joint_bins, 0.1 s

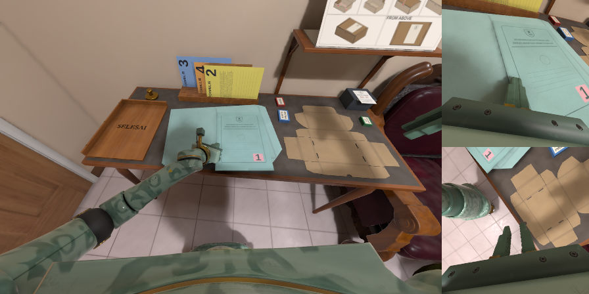R joints 36 107 -29 104 -91 93 -84, 374 -500 296, 14 23 -96, 87 -50 1, 19. L joints 33 18 -56 97 17 -55 -126, 534 -5 46, 70 -42 -57, -47 -88 7, 0. Torso joints 308. Base. Head -3 54. Camera 147 -4 574, 58 -3 -81, -5 -100 0

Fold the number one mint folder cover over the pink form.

128 128 128 128 128 128 128 44 129 129 129 135 133 121 129 0 128 128 128 128 128 128
